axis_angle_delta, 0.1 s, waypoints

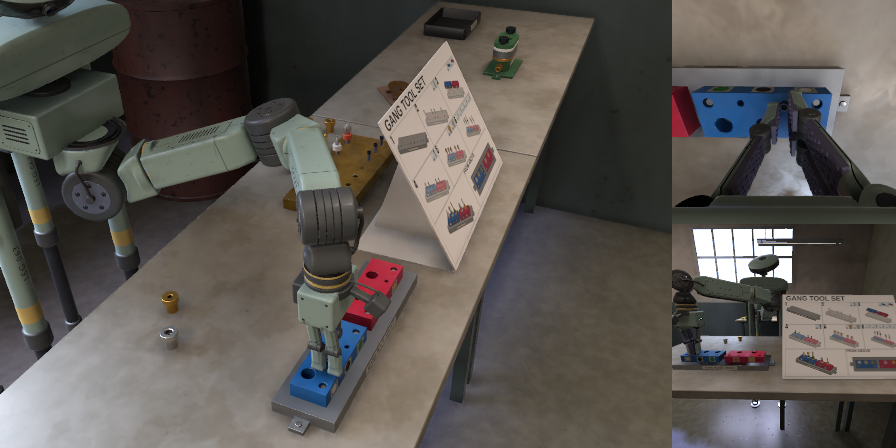R 773 -175 67, 0 0 -100, 0 -100 0, 9. Base. Camera 1067 -794 767, -34 75 -56, 91 41 -1

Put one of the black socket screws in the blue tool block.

rotation: 0.12 0.98 0.18 0.2; gripper: 2.0
base: 0.0 0.0 0.0
